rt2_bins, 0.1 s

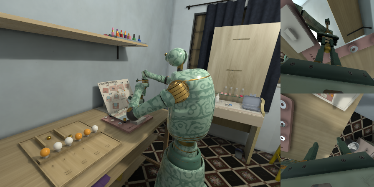R 457 -305 144, 0 -1 -100, 34 -94 1, 62. L 415 -19 57, 0 1 -100, 54 -84 0, 21. Base. Camera 66 972 500, 31 -91 -26, -94 -34 5

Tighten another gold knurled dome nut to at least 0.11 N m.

0 128 128 128 128 128 128 112 128 128 128 128 128 128 222 128 128 128
